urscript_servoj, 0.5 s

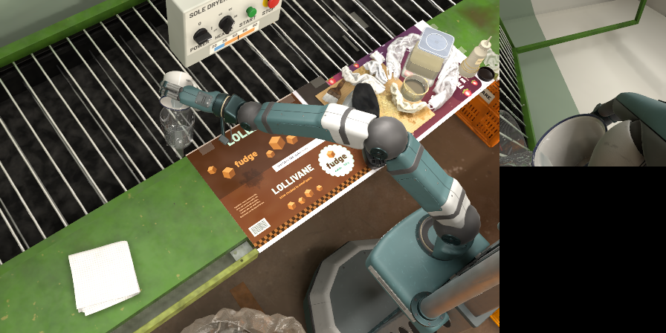R joints -28 45 76 -25 -27, 783 383 161, 78 10 -62, 42 64 64, 74, tips 15 0 125, 21 89 126, 4 90 126. Torso joints 475. Camera 35 803 1389, 33 -33 -89, -59 -80 8
servoj([-0.4893, 0.7798, 1.3246, -0.4285, -0.4748])
rq_move(57)
set_thumb([0.015, 0.000, 0.125])
set_index([0.021, 0.089, 0.126])
set_middle([0.004, 0.090, 0.126])
set_torso([0.475])

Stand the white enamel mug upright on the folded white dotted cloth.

servoj([-0.5178, 0.7833, 1.3867, -0.5935, -0.7413])
rq_move(96)
set_thumb([0.016, 0.024, 0.125])
set_index([0.020, 0.072, 0.124])
set_middle([0.004, 0.081, 0.124])
